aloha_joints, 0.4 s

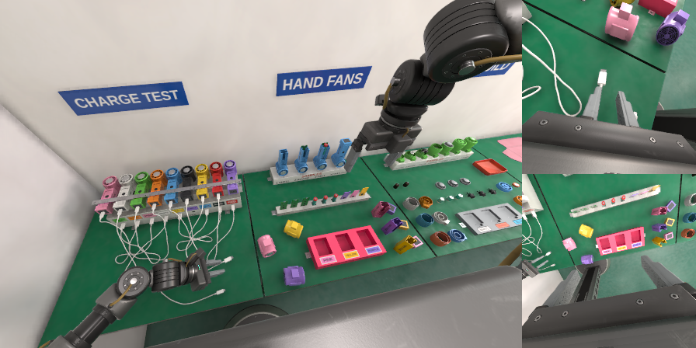R joints -35 134 39 127 -63 23 160, 415 -358 479, 0 0 -100, 1 -100 0, 110. L joints 3 31 -38 99 -45 -24 19, 354 106 58, 20 -65 -73, -96 -28 0, 27. Torso joints 925. Base. Camera 127 -14 838, 64 -12 -76, -18 -98 0
[0.061, 0.545, -0.665, 1.735, -0.789, -0.419, 0.325, 0.25, -0.619, 2.340, 0.673, 2.221, -1.104, 0.408, 2.789, 1.00, 0.925, 0.000, 0.000, 0.000]

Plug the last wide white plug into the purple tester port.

[0.127, 0.524, -0.687, 1.819, -0.891, -0.594, 0.502, 0.25, -0.621, 2.339, 0.672, 2.217, -1.104, 0.408, 2.785, 1.00, 0.925, 0.000, 0.000, 0.000]
